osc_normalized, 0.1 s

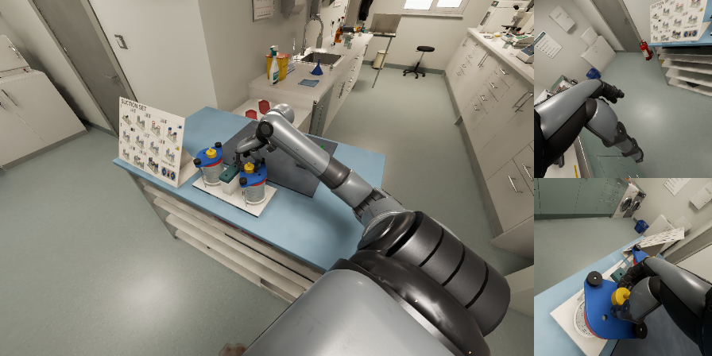R 562 -316 166, -2 0 -100, 78 62 -1, 33, tips 18 20 124, 25 69 125, 6 70 125, -14 43 56. L 371 482 404, 0 0 -100, -100 0 0, 96, tips 17 13 122, 29 -106 123, 6 -107 125, -18 -107 121. Base. Head -38 45. Camera 114 -50 629, 56 -44 -71, -62 -79 0

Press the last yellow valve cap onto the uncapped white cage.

[0.000, 0.001, 0.008, 0.000, 0.000, 0.000, 0.22, 0.001, -0.013, 0.001, 0.003, 0.019, 0.000, 0.000, 0.016, 0.000, 0.000, -0.005, 0.007, 0.000, 0.000, 0.000, 0.000, 0.000, 0.000, -1.00, 0.000, 0.000, 0.000, 0.000, 0.000, 0.000, 0.000, 0.000, 0.000, 0.000, 0.000, 0.000, 0.000, 0.000, 0.000, 0.000, 0.000]
